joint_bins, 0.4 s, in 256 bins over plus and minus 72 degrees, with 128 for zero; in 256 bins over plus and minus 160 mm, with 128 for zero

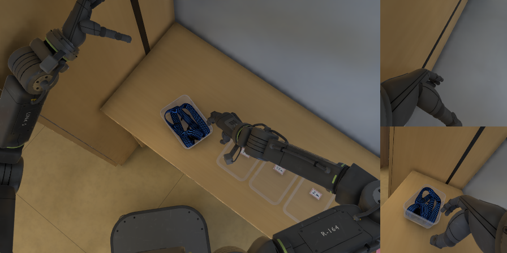R joints 91 82 -128 123 43 -20 51, 409 -266 96, -2 21 -98, 93 35 6, 53, tips 13 7 105, 20 72 105, 6 72 105, -8 34 56, -18 33 50. L joints 57 15 -36 99 -120 33 -119, 569 -83 505, -1 -99 -13, -90 6 -43, 81, tips 13 10 103, 18 -89 104, 3 -89 105, -11 -90 102, -24 -88 86. Torso joints 724. Camera 197 -155 1033, 25 -4 -97, -14 -99 0

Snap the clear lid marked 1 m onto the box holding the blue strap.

120 144 135 124 192 126 28 212 128 124 128 128 132 128 128 133 128 128 128 128 128 128 128 128 128 128 128 128 128 128 255 128 128 128 128 128 128 128 128 128 128 128 128 128 128 128 128
